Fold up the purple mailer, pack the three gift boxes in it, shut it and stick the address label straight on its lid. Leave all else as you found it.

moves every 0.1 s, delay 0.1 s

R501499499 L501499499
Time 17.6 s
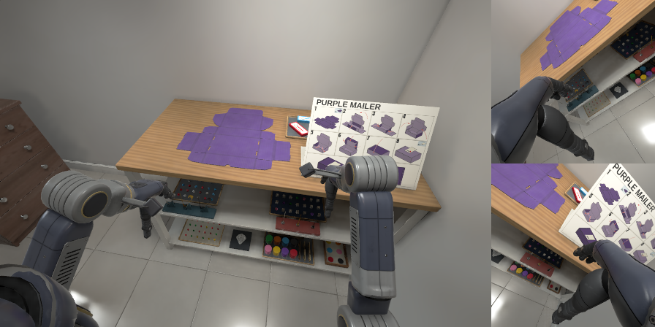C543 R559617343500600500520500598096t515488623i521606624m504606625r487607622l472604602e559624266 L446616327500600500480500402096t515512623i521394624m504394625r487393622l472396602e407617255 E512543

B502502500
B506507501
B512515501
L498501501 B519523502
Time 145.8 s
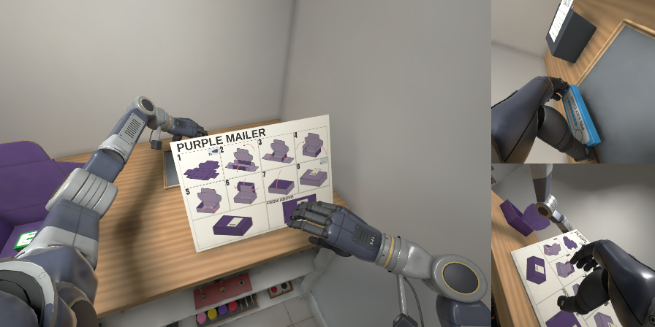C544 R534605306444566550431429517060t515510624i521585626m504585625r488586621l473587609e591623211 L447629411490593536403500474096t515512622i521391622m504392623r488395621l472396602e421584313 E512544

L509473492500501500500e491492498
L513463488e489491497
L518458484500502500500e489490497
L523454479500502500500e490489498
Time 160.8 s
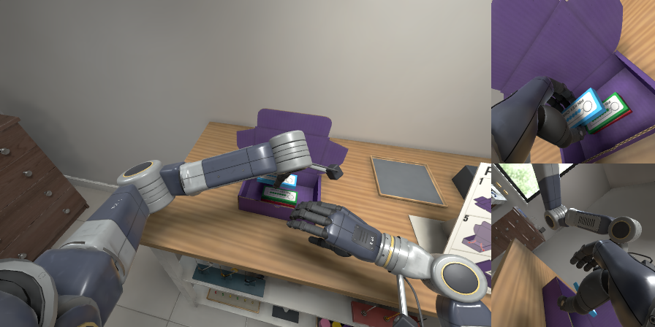C544 R534605306444566550432429517060t515510624i521585626m504585625r488586621l473587609e590623212 L527613352484598508473504404039t515479624i521425625m504425625r487425621l472428609e450585320 E512544

hold
hold
hold
hold
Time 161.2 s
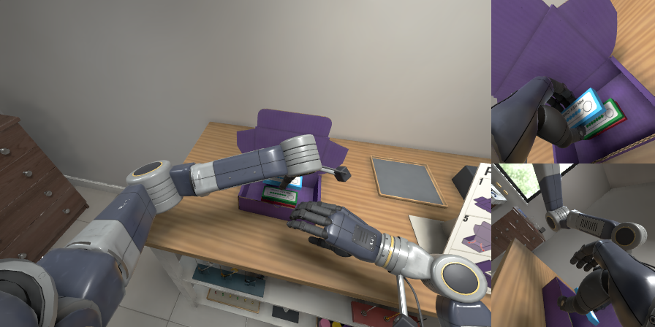C544 R534605306444566550431429517060t515510624i521585626m504585625r488586621l473587609e591623212 L530614353484598509475504403039t515479624i521425625m504425625r487425621l472428609e455584320 E512544

hold
hold
L498500500
hold
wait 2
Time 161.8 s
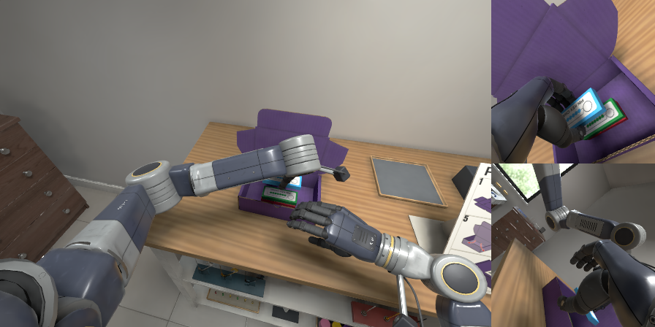C544 R534605306444566550432429517060t515510624i521585626m504585625r488586621l473587609e590623212 L529614353484598509474504403039t515479624i521425625m504425625r487425621l472428609e454585320 E512544

R511503499499498499500t500498500i500501500m500501500l500501500
R524507500497497497500t500497500i500502500m500502500r500502500l500502500
R534511501495496496500
R541512502493496495500t500497500i500503500m500503500r500503500l500502499e529483508 L500501499
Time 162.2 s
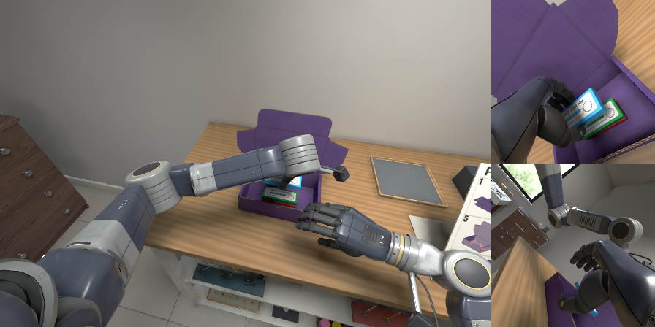C544 R541607306444569546429432517063t515508624i521586626m504586625r488587621l473589609e593622212 L529614353484598509474504403039t515479624i521425625m504425625r487425621l472428609e454585320 E512544

R547508507490500493500e536476510 L500511499
R550503512487505491500t500496500i500504500m500504500r500503500l500503499e539470513 L500521500
R550498517485509489500t500497500e539465514 L499525500
R547495519484512489500t500497500i500503500m500503500r500503500l499505498e536462515 L499523500
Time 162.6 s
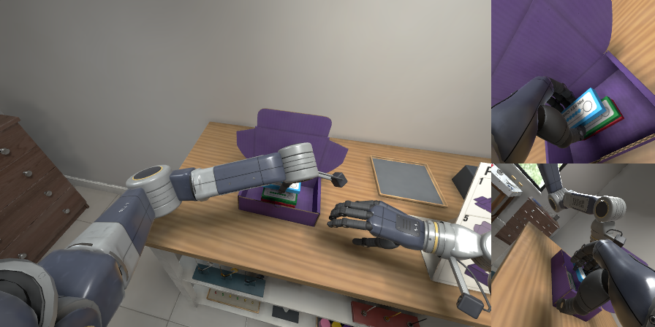C544 R562611310453582534423444529070t515504624i521589626m504589625r488590621l473589609e607612216 L529620353484598509475504403039t515479624i521425625m504425625r487425621l472428609e454587319 E512544

R540494517485513490500 L499518500
R534495515488511491500t500498500i500502500m500502500r500502500l500502499 L499513499500500499500
R527496511491508493500 L499509499
R520497508493506494500 L499508499t499485497i500508499m500504499
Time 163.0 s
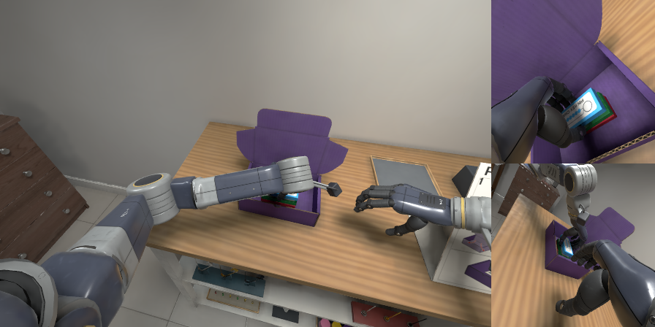C544 R580609317471593522423463552075t515502624i521592626m504592625r488592621l473590609e620597222 L529628353484598509475505403039t515479624i521425625m504425625r487425621l472428609e453591317 E512544

R510498504496504496500l499504499 L499505499t500495500i500503500m500501500r500501500
Lt500501500i500499500m500499500r500499500l500499500
Lt500502500i500498500m500498500r500498500l500497500
Lt500502500i500497500m500497500r500496500l500496500
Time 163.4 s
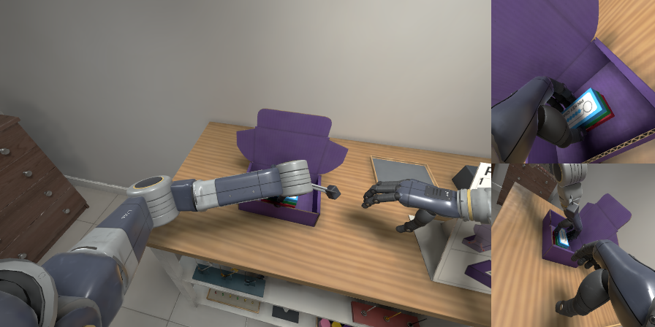C544 R585609319476595518424469557076t515501624i521592626m504592625r488593621l473594608e623592225 L529630353485598509475505403043t515482625i521424626m504424626r487424621l472428609e452592317 E512544

Lt500503500i500496500m500496500r500495500l500495500
Lt500506500i500494500m500495500r500495500l500490500
Li500496500
hold
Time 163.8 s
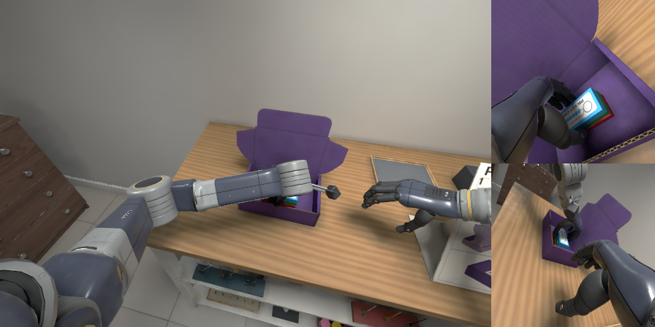C544 R585609319476595519424469557076t515501624i521592626m504592625r488593621l473594607e623592224 L529630353484598509474504403052t515486625i521419626m504419626r487419621l472419609e452592317 E512544

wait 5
R498499500
hold
hold
hold
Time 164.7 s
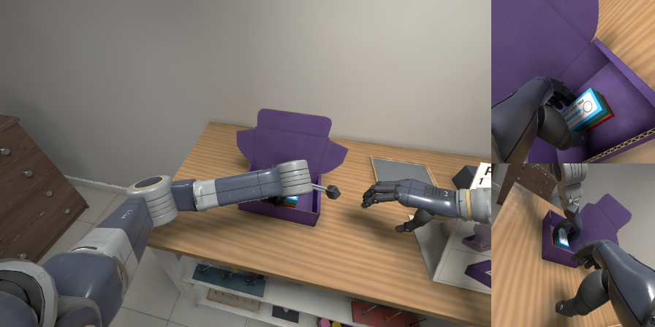C544 R584609319476595519424469557076t515501624i521592626m504592625r488593621l473594607e623592225 L529630353484598509475504403055t515488624i521418626m504418626r487418621l472416609e452592317 E512544

L499491499t500503500i500498500m500498500r500497500l501497500
L499482498t500504500i500497500m500497500r500496500l500496500
L499475498t500506500i500494500m500494500r500494500l501497500
L497471498500501499500t500503500i500497500m500497500r500497500l500497500e500486506
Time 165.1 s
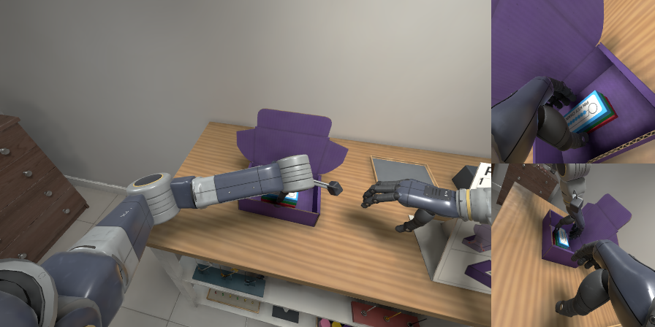C544 R584609319476595519424469557076t515501624i521592626m504592625r488593621l473594607e623592225 L529625353484598509475505403060t515491625i521416626m504416626r487415621l472413609e453591317 E512544

L488468497502502496500t500506500i500494500m500494500r500494500l501498500e486489504
L477469496503504492500r500496500l500497499e468499499
L461473494505507485500r500496500l500496499e443513486
R496499500500501500500r500501500 L448477491507509480500t500502500i500498500m501498500e424527468
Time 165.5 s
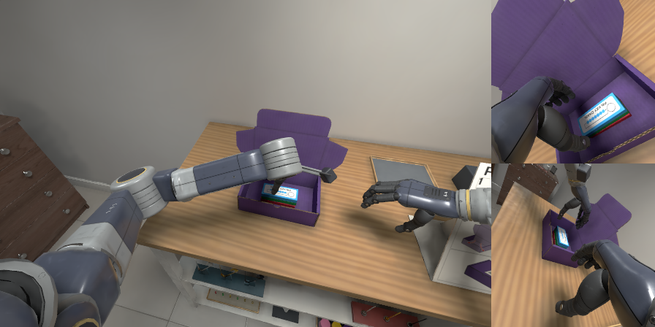C544 R584609319475595519424469557076t515501624i521592626m504592625r488593621l473594607e622592225 L523612352494599513470511405072t515497625i521409626m503409626r487409622l473410609e446587319 E512544

R486498502501506501500e499502496 L443479490507510477500e427545444
R475498504502512503500t500499500i500501500m500501500r500502500l500501500e496506492 L444479492506510477500r500502500l500501500e450559426
R467498506503518504500e494510490 L448479508502506482500t501493500i500503500m500502499e470539442
R462499508504522505500t500498500i500502500m500502500l500501499e494510492 L454482525497501489500t500498500i500502500m500503500r500503500l500505501e479507475
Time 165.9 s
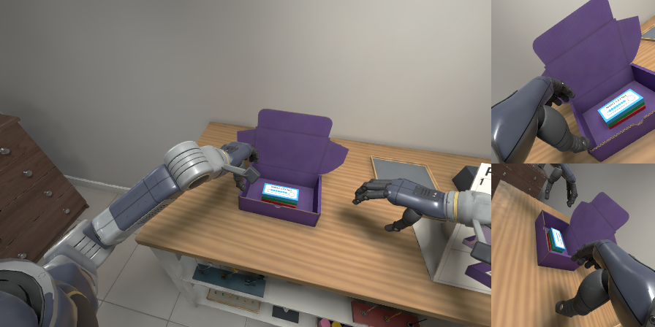C544 R578609321476594523433466566077t515501624i521593626m504593625r487594621l472595607e623594223 L501602349529593521464531412075t515498625i521408626m504408626r487409622l473408608e418606296 E512544

R461498509504522505500r500501500e495509498 L465487534492499495500t500496500i500504500m500505500r500505500e486486503
R462498509504520504500 L475490536490497498500t500498500i500504500m500505500e492477518
R462498508504519504500t500499500i500501500m500501500r500502500l499504498 L482492536490497500500t500496500m500505500r500505500l500504501
R463497507504519505500t500499500m500501500 L488494537490497500500i500504500m500505500r500504500
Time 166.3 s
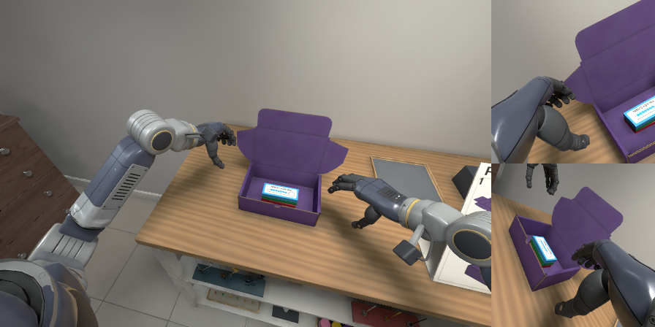C544 R561608325479591536459459581080t515499624i521594626m504594625r487595621l473592608e620598222 L487597364535593511468523408065t515493625i521413626m504414625r487414622l473412609e411603293 E512544

R464496507504520505500r500501500 L493494538491497500500t500496500i500504500l500503500
R466497510506520504500t500497500i500503500m500504500r500503500l499506497 L497495539493498500500t500496500i500504500m500504500r500504500l500503500
R469497517508520502500t500497500 L504497539494499499500t500496500i500504500
R470497521510519500500t500498500m500502500r500501500l499505498 L510499540494500499500t500498500i500501500m500501500r500504500l500503500e521476525
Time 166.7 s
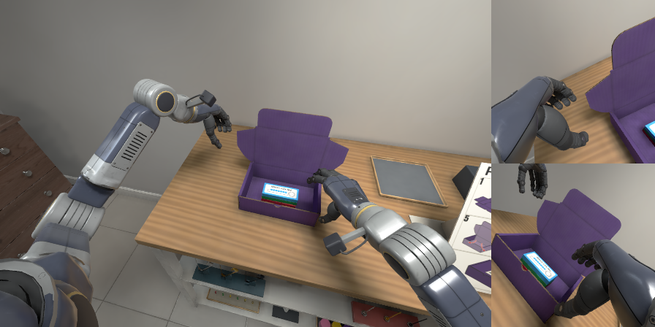C544 R545606330484587548486450586085t515497624i521597626m504597625r487598621l473594607e606614233 L485595381536593499471510405055t515489625i521418626m504419625r487418622l472417609e415593304 E512544

R473499528513519498500t500495500i500505500m500505500r500505500l499506497 L516502536494500497500t500501500i500501500m500501500r500501500l500501500e524479523
R477499535517518496500t500498500i500503500m500502500r500502500l499504498 L522505529494500494500t500495500i500503500m500502500r500503500l500503500e526487518
R481501537518516494500t500494499i500505499m500506500r500506500l499506497 L524508518494500492500t501484498i500509499m500505499
R485504535516513494500i500503499r500504500 L522508508495499492500t500496500i500504500m500503500
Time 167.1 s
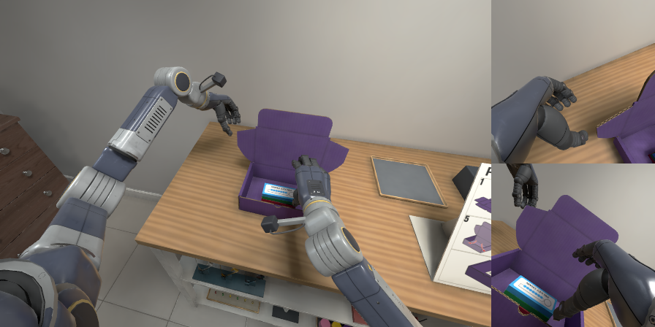C544 R534606344502575566507434575095t515492624i521602625m504601625r487601621l473598606e586625246 L493596395542590489470502405050t515486625i521420626m504421625r487421622l472419609e425584314 E512544

R492511529511508496500 L514505501497499494500
R500517524506504498500l500502499e499496511 L506501499
R504517517
R504514511
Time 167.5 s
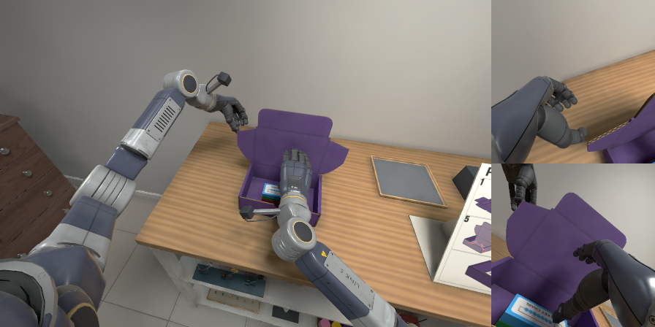C544 R532611356513565574511424565096t515489623i521605624m504605625r487605621l472603603e580625253 L498598396548586485471500404044t515483625i521424626m504423625r487422622l472421609e430585316 E512544

R503512507
R503510504
R502509502
R502510502
